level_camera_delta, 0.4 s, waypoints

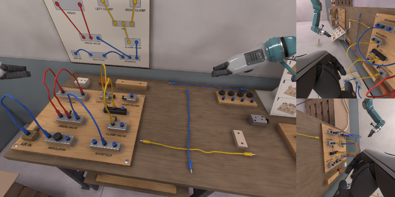R 245 289 397, -19 78 59, -96 -3 -27, 10, tips 18 29 107, 18 65 108, 6 44 74. L -376 248 344, 6 64 76, -100 0 7, 10, tips 18 -29 106, 18 -65 108, 6 -43 75. Base. Head -7 46. Camera 584, 0 72 70, 100 0 0

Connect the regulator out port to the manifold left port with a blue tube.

R470592439443512491499t500501500i500500500m500500500 L500500500500500500501t500500499i500500500m500500500 B500500500
